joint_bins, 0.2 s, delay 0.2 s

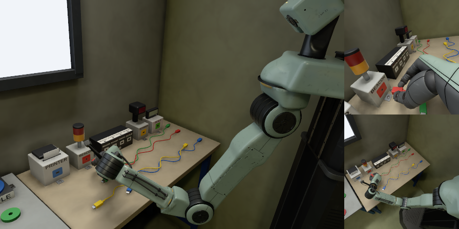R joints -16 21 103 -60 -100 117, 681 -47 68, 71 -27 -66, -33 -94 3, 3, tips 22 41 149, 21 72 150, 8 54 75, -14 52 68. Torso joints 511. Base. Camera 283 722 666, 14 -91 -40, -98 -19 10

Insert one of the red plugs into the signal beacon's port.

131 138 105 128 126 145 0 127 122 130 127 134 130 128 128 128 128 128 128 128 128 128 128
